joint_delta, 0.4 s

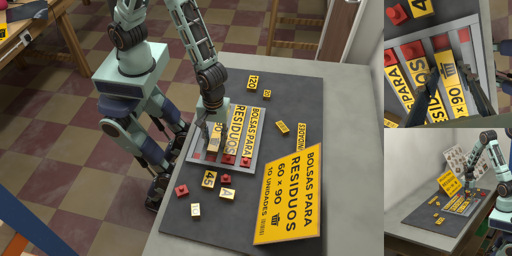R joints 27 29 -3 120 4 31 -124, 387 -205 57, 0 0 -100, -100 -1 0, 44. Torso joints 364. Base. Camera 558 -835 869, -24 61 -75, 96 28 -8

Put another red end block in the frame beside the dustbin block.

R500485498498498517504499 B500500500
